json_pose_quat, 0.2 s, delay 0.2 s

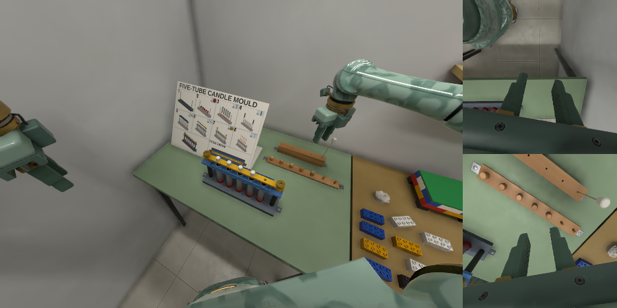R 485 -423 1002, -2 -2 -100, 10 -99 1, 28. L 379 283 1118, 0 1 -100, 80 59 0, 35. Base. Camera 141 -16 1379, 66 -14 -74, -21 -98 0
{"right": {"position": [0.485, -0.423, 1.002], "rotation": [0.008, 0.999, 0.052, -0.010], "gripper": 0.028}, "left": {"position": [0.379, 0.283, 1.118], "rotation": [0.000, -0.451, -0.893, -0.003], "gripper": 0.035}, "base": [0.000, 0.000, 0.000]}

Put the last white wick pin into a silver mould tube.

{"right": {"position": [0.504, -0.502, 1.000], "rotation": [0.005, 0.999, 0.052, -0.007]}}
